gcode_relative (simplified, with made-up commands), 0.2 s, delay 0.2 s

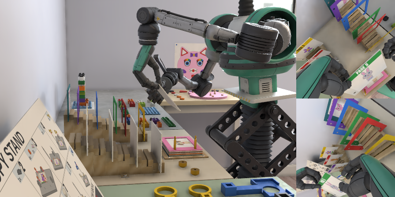R 414 77 203, 10 99 10, 77 -1 -64, 15, tips 15 32 125, 21 62 126, 4 61 125, -13 62 122, -27 64 109. L 446 226 241, -60 -4 -80, -79 14 59, 0, tips 16 -40 124, 20 -54 125, 5 -52 125, -13 -50 121, -28 -50 109. Base. Camera 664 1334 391, -17 -97 -17, -99 17 1

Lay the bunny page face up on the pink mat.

T1 G91 G1 X2.9 Y8.6 Z-1.0 A1.2 B-0.3 C1.0 S15.0
T2 G91 G1 X0.0 Y0.0 Z0.0 A0.0 B0.0 C0.0 S0.4
